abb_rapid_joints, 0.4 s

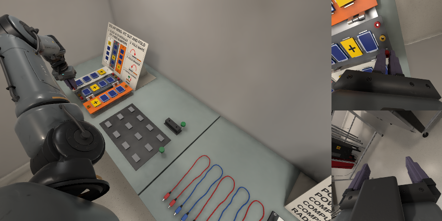R joints -55 56 -92 135 -72 -93 13, -416 -257 949, -78 -20 -59, 15 86 -49, 94. L joints 43 120 -119 60 -27 49 140, -122 851 873, 0 0 -100, -100 9 0, 12. Torso joints 335. Base. Head 72 52. Camera 184 71 1462, 20 59 -78, 95 -32 0
T_ROB_R: MoveAbsJ [-54.7,56.0,-92.0,135.4,-72.1,-93.3,12.6], vmax, fine, tool0;
T_ROB_R: g_MoveTo 94.0;
T_ROB_L: MoveAbsJ [42.6,119.6,-118.5,59.6,-26.6,49.2,139.7], vmax, fine, tool0;
T_ROB_L: g_MoveTo 12.1;
Set_torso [335.2];
Set_base [0.0,0.0,0.0];
Set_head [71.5,51.7];

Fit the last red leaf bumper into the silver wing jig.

T_ROB_L: MoveAbsJ [46.2,117.7,-122.0,57.5,-25.7,49.2,139.9], vmax, fine, tool0;
T_ROB_L: g_MoveTo 0.0;
